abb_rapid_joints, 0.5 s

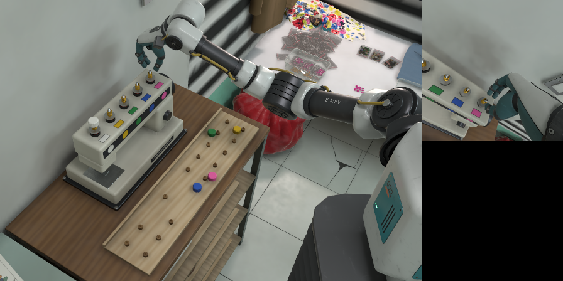R joints 41 43 71 25 -79 15, 544 -598 283, 0 0 -100, 86 -51 0, 19, tips 15 30 124, 24 64 125, 6 64 125, -10 41 64, -21 39 58. Torso joints 390. Base. Camera 439 495 1207, -5 -66 -75, -100 0 7
MoveAbsJ [40.7,43.2,70.8,25.4,-78.8,14.8], vmax, fine, tool0;
g_MoveTo 18.6;
Set_thumb [15.4,30.1,124.4];
Set_index [23.9,63.6,125.5];
Set_middle [6.4,63.7,124.8];
Set_ring [-10.2,41.3,64.2];
Set_little [-21.2,38.9,58.3];
Set_torso [389.6];
Set_base [0.0,0.0,0.0];

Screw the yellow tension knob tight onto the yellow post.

MoveAbsJ [39.4,45.0,75.5,27.2,-82.2,16.8], vmax, fine, tool0;
g_MoveTo 18.7;
Set_thumb [15.4,29.2,124.5];
Set_middle [6.3,64.1,124.8];
Set_ring [-10.2,41.2,65.7];
Set_little [-21.3,38.9,59.5];
Set_base [-0.1,-0.2,0.0];
